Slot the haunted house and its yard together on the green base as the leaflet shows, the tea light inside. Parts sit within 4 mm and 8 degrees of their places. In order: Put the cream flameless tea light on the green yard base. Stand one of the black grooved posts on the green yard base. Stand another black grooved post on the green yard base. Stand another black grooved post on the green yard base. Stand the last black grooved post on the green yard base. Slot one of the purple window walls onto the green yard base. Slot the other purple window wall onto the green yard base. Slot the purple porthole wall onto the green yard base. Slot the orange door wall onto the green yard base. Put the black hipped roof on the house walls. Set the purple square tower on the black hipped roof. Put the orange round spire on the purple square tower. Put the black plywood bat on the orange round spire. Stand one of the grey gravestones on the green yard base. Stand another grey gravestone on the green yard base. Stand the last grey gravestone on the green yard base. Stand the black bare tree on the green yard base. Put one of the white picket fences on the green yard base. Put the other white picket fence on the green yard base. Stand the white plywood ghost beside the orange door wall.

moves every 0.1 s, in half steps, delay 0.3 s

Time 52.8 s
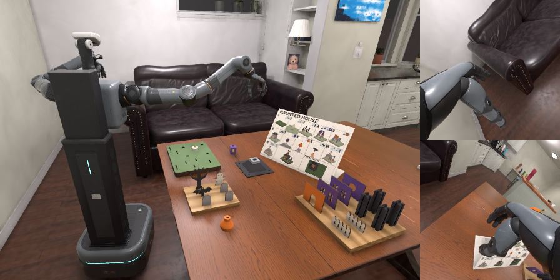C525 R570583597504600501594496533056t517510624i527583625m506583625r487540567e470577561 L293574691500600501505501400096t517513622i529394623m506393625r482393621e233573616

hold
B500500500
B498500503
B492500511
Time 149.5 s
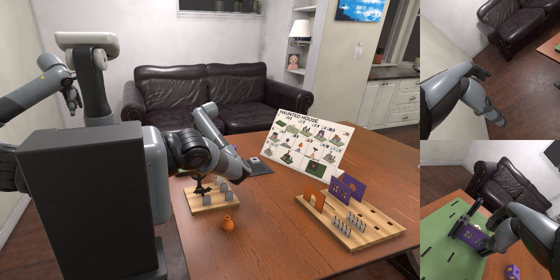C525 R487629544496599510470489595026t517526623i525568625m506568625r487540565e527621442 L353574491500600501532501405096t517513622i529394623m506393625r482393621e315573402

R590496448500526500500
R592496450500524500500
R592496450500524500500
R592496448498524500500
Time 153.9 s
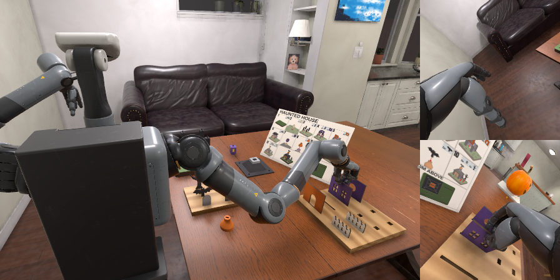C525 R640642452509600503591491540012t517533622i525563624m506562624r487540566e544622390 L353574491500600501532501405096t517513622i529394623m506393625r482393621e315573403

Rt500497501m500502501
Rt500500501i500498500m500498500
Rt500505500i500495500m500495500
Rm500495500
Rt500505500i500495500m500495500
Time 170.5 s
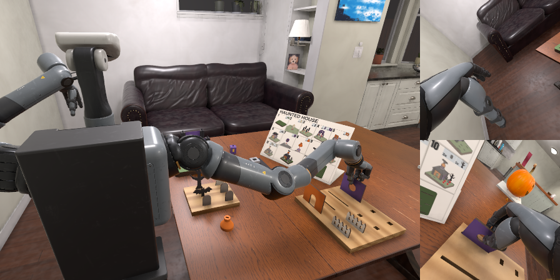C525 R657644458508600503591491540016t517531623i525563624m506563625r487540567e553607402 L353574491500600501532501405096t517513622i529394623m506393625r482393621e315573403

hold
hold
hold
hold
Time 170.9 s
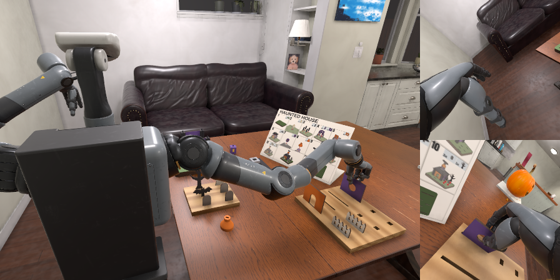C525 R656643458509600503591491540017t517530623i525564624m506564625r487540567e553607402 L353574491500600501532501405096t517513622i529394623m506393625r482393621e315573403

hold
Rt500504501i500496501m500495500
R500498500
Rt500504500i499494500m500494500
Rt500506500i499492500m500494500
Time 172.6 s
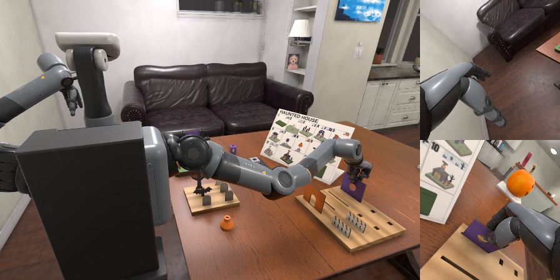C525 R656642458508600503591491540000t517539623i524554625m506553624r487540561e553607402 L353574491500600501532501405096t517513622i529394623m506393625r482393621e315573403

R449440532
R428448545
R418456552r500501498
R413464558
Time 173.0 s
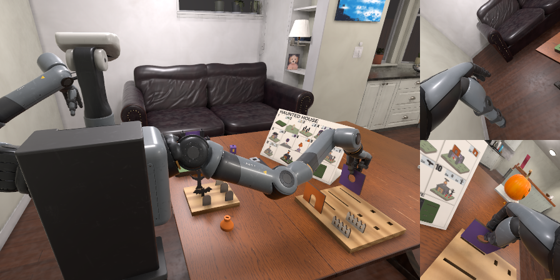C525 R653631460509600504591490540000t516539623i524554625m506553624r487541558e554606400 L353574491500600501532501405096t517513622i529394623m506393625r482393621e315573403

R411468562e496508508
R411472562e497504512
R411474562e497504520
R409476564500500502500e497504526
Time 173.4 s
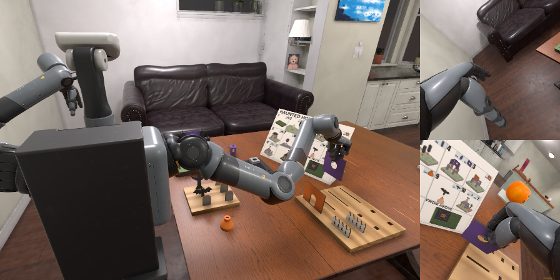C525 R635622472509600504591490540000t516539623i524554625m506553624r487542556e552610399 L353574491500600501532501405096t517513622i529394623m506393625r482393621e315573403

R411478566e499500530
R409480564500500502500e498498534
R409480560e496498536
R409480560e496494538
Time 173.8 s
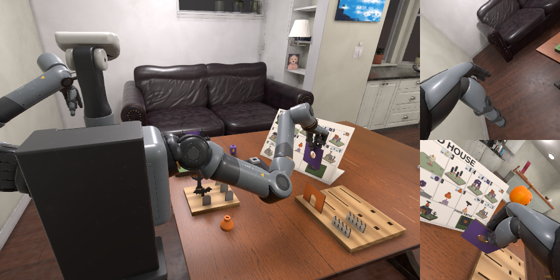C525 R616616486509600503591490540000t516539623i524554625m506553624r487542556e551611402 L353574491500600501532501405096t517513622i529394623m506393625r482393621e315573402

R409484558500500502500e496492540
R409484558e496490544
R409486558
R409486560
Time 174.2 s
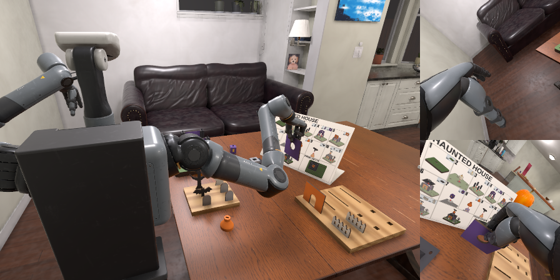C525 R597613499509600503591491539000t516539623i524554625m506553624r487542556e551610409 L353574491500600501532501405096t517513622i529394623m506393625r482393621e315573402

R409486558
R409486558500500502500
R407488558
R409488558e479478561
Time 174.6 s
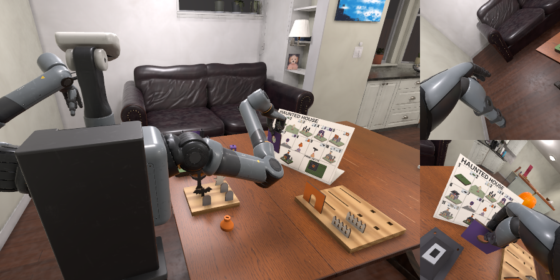C525 R577610512509600503591491539000t516539623i524554625m506553624r487542556e550608420 L353574491500600501532501405096t517513622i529394623m506393625r482393621e315573402

R411490558e475478561
R409490558e467482567
R407490558502500502500e461486566
R407490560
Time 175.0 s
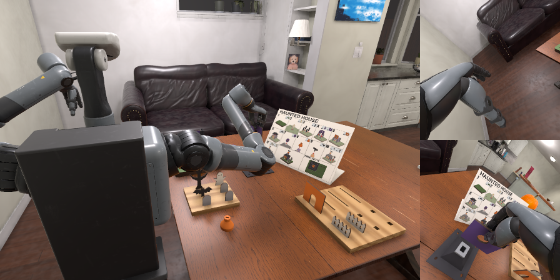C525 R557607525508600502592491539000t516539623i524554625m506553624r487542556e546604433 L353574491500600501532501405096t517513622i529394623m506393625r482393621e315573402

R409492558
R409494558
R409494558
R409494558500500500500
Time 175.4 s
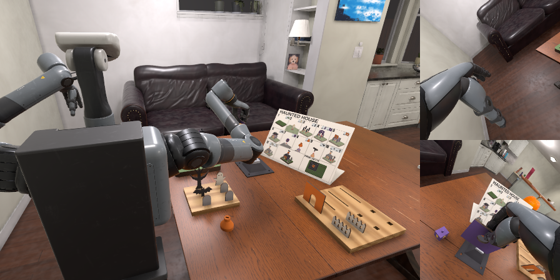C525 R538605538508600503592492539000t516539623i524554625m506553624r487542556e537600447 L353574491500600501532501405096t517513622i529394623m506393625r482393621e315573403

R407494558
R407496558
R411498556
R418500552502500502500
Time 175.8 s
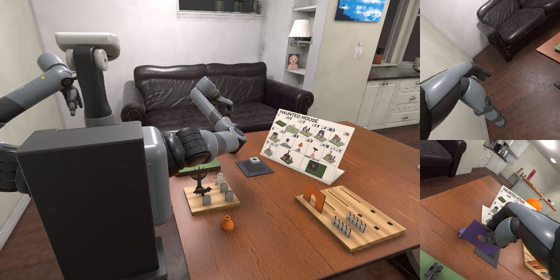C525 R518604550508600502592492539000t516539623i524554625m506553624r487542556e523597461 L353574491500600501532501405096t517513622i529394623m506393625r482393621e315573403

R426500547
R440508537502500500500
R459516526
R475522515
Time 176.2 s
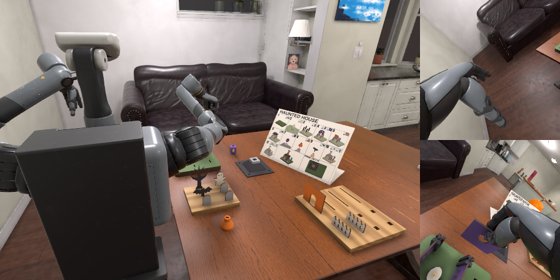C525 R499604562508600502592492538000t516539623i524554625m506553624r487542556e505592472 L353574491500600501532501405096t517513622i529394623m506393625r482393621e315573403

R492524508
R500520502
hold
hold
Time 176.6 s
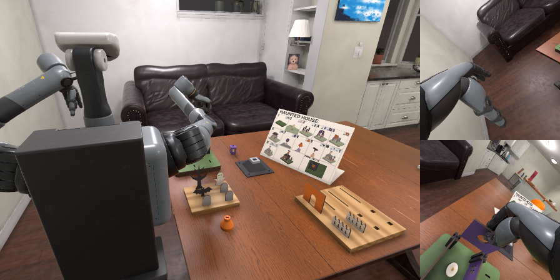C525 R491608567508600503592492538000t516539623i524554625m506553624r487542556e494589475 L353574491500600501532501405096t517513622i529394623m506393625r482393621e315573402

hold
R500504498
R500508496502502500500
R500510496
R500508496502502500500
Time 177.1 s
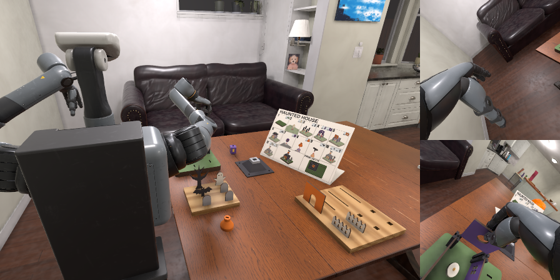C525 R491609568508600503592492538000t516539623i524554625m506553624r487542556e494590474 L353574491500600501532501405096t517513622i529394623m506393625r482393621e315573403

R500508496502502498500
R500508496
R500508498e508500498
R500508498
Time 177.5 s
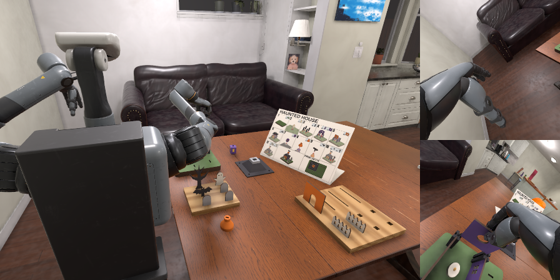C525 R491611567508600504592491537000t516539623i524554625m506553624r487542556e495592474 L353574491500600501532501405096t517513622i529394623m506393625r482393621e315573403

R500508498
R500508500
R500508500
R500508500
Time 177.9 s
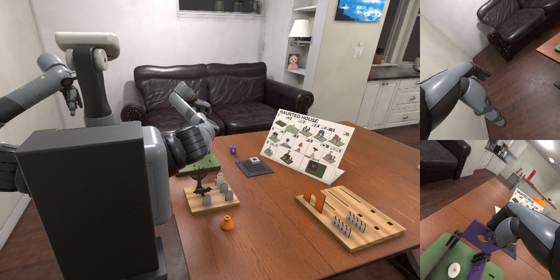C525 R491613566509599505593490536000t516539623i524554625m506553624r487542556e496593473 L353574491500600501532501405096t517513622i529394623m506393625r482393621e315573403

R500506500
hold
hold
hold
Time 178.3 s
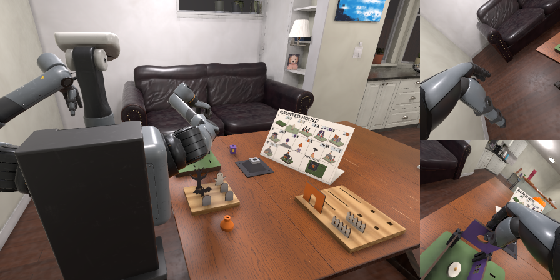C525 R491615566509599505593490536000t516539623i524554625m506553624r487542556e496593473 L353574491500600501532501405096t517513622i529394623m506393625r482393621e315573402

R500508500t506534482i498479490m500486492r500501500
R500518500
R500530500
R500536500
R500542500
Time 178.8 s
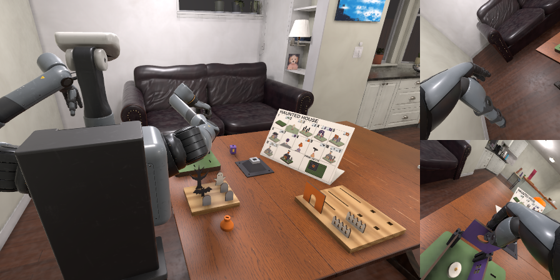C525 R491616566509599505593490536000t516539623i524554625m506553624r486542556e496594473 L353574491500600501532501405096t517513622i529394623m506393625r482393621e315573402

R500546500
R500548500
R500548500
R500542500
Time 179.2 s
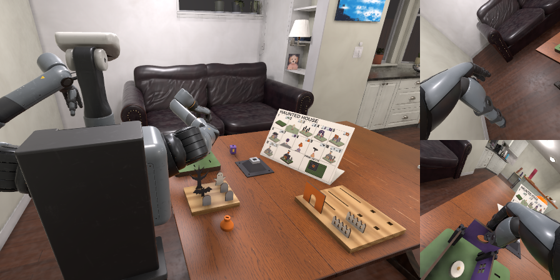C525 R491624566509599505593490536000t517539623i524554625m506553624r486543556e496597472 L353574491500600501532501405096t517513622i529394623m506393625r482393621e315573402

R500536500
R500526500
R500518500
R500512500
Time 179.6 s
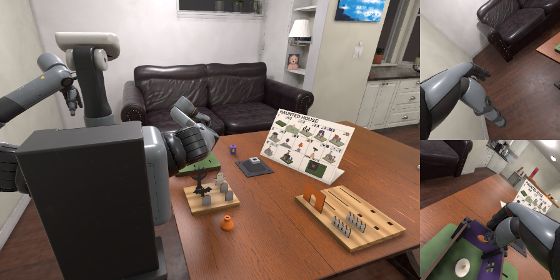C525 R491634566509600505593490536000t517539623i524554625m506553624r486543556e496601471 L353574491500600501532501405096t517513622i529394623m506393625r482393621e315573402

R500510498
hold
hold
R500500500
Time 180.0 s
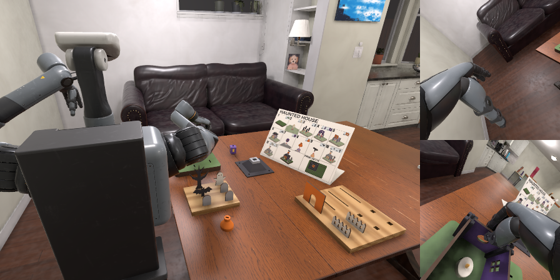C525 R491638567509600505593490536000t516539623i524554625m506553624r486543556e495603470 L353574491500600501532501405096t517513622i529394623m506393625r482393621e315573402

hold
Rt505526488i499483493m500489494
Rt502509497i500494498m500496498
R500498500t500499500i500501500m500501500
Rt500499500i500501500m500501500
R500498500t500499500i500502500m500502500
Rt500499500i500502500m500502500
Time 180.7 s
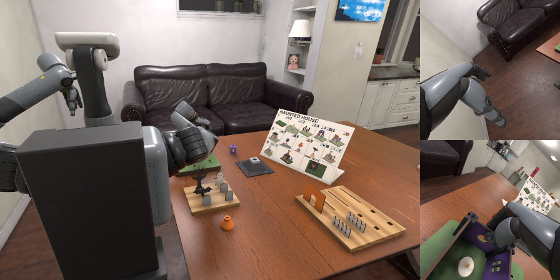C525 R491639566509599505593490536000t517538623i524554625m506554624r486543556e495603470 L353574491500600501532501405096t517513622i529394623m506393625r482393621e315573402

R500496500t500495499i501507499m500506499r500499502
R500486500t500490500i501511499m500510500r500499505
R500472500t500492500i501509499r500499505
R502454498500496500500r500499505
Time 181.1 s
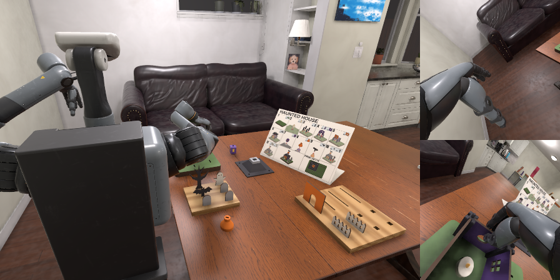C525 R491639566509600505593490536004t517536623i524557626m506556625r486543556e495603470 L353574491500600501532501405096t517513622i529394623m506393625r482393621e315573402

R510438494500492500500i500501500m500502500r500499505
R541438480500486500500r500499504e567492487
R570444465500478500500r500499503
R590458454498476500500
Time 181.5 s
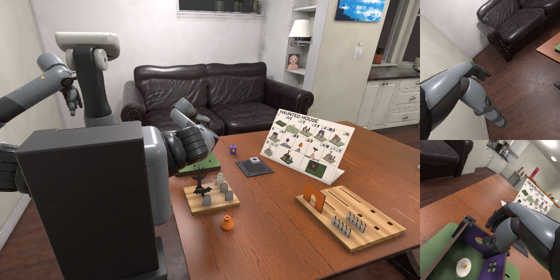C525 R491633566509600505592490538023t517527623i525567624m506566624r487541562e496602470 L353574491500600501532501405096t517513622i529394623m506393625r482393621e315573402

R598470450498478500500
R598476450498480500500
R596478452498480500500
R596480452498480500500
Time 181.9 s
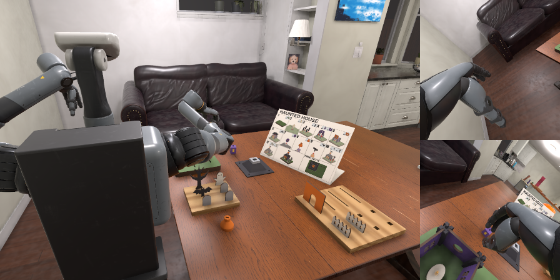C525 R504621560508599506586490550023t517527623i525567624m506566624r487540566e514602465 L353574491500600501532501405096t517513622i529394623m506393625r482393621e315573402

R598484452500480500500
R598486452500482500500
R596486452498482498500
R596488450498482498500
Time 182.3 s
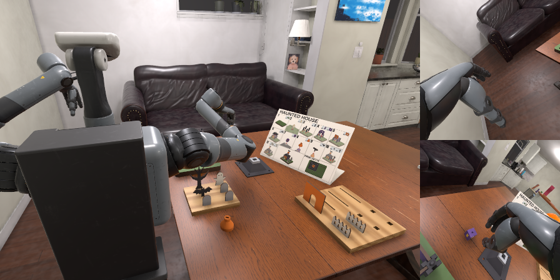C525 R525617550507600507577491563023t517527623i525567624m506566624r487540566e533602451 L353574491500600501532501405096t517513622i529394623m506393625r482393621e315573403

R596490448500482500500
R598492448500482500500e533502429
R600494448498482498500e527502433
R600494448498482498500
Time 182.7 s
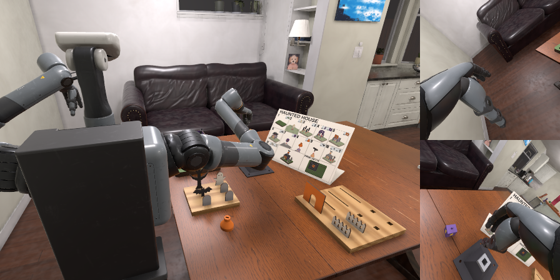C525 R546614539506600507568490573023t517527623i525567624m506566624r487540566e546601435 L353574491500600501532501405096t517513622i529394623m506393625r482393621e315573402

R596496450500480500500
R594496452500480500500
R586496456498482498500
R576498461498484498500
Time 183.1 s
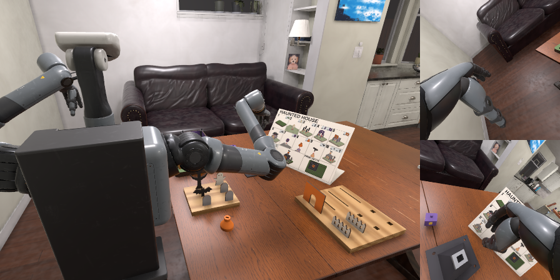C525 R567612528505600508557491582023t517527623i525567624m506566624r487540566e552602421 L353574491500600501532501405096t517513622i529394623m506393625r482393621e315573402

R563500469500486498500
R549498476500484498500
R535498482500486500500
R521498489500492500500
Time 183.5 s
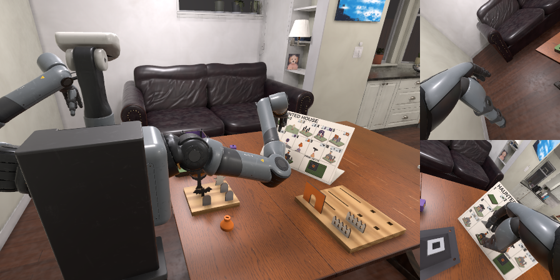C525 R586611518504600508544491589023t517527623i525567624m506566624r487540566e553603413 L353574491500600501532501405096t517513622i529394623m506393625r482393621e315573402

hold
hold
hold
hold
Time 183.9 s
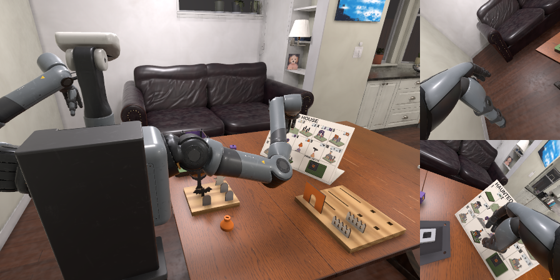C525 R594611514503600509536490593023t517527623i525567624m506566624r487540566e554603412 L353574491500600501532501405096t517513622i529394623m506393625r482393621e315573402

hold
B505500503
B514500507
B525500513
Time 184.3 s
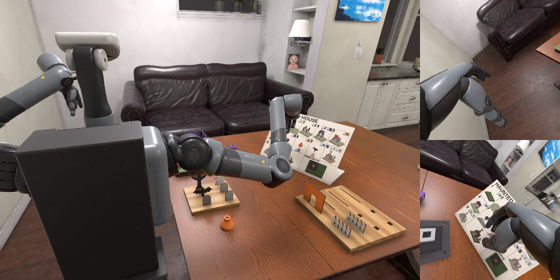C525 R594611514503600509536490593023t517527623i525567624m506566624r487540566e554603412 L353574491500600501532501405096t517513622i529394623m506393625r482393621e315573402

B534501519
B543501524
R496500504 B551501526
L496500500 B558501528
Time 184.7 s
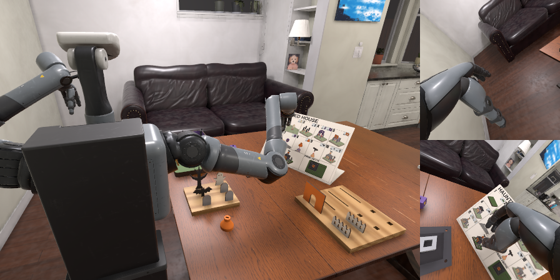C525 R589611524503600510534490594023t517527623i525567624m506566624r487540566e551603419 L349573495500600501534501406096t517513622i529394623m506393625r482393621e313573406

B562502532
R496502504 B565502534
B569502534
R498498500500498500500 B570502534
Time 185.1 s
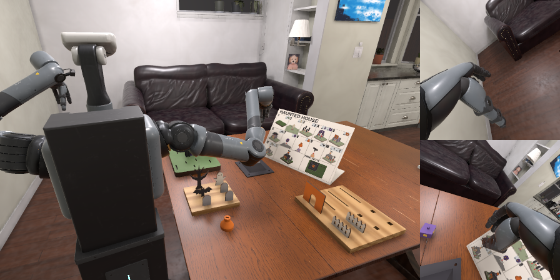C525 R568611557502600509526490596023t517527623i525567624m506566624r487540566e540603447 L330574509500600501541501409096t517513622i529394623m506393625r482393621e303573416

B568502534
L500500498 B566502533
B561502530
B556502528
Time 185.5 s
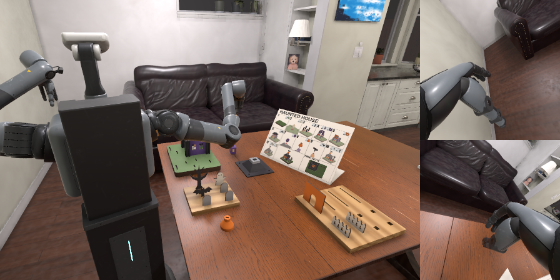C525 R536611597501600509515491598023t517527623i525567624m506566624r487540566e520603484 L305574525500600501550501414096t517513622i529394623m506393625r482393621e288573429

B550502524
B542501519
R504498496 B534501514
L504498498 B524501510
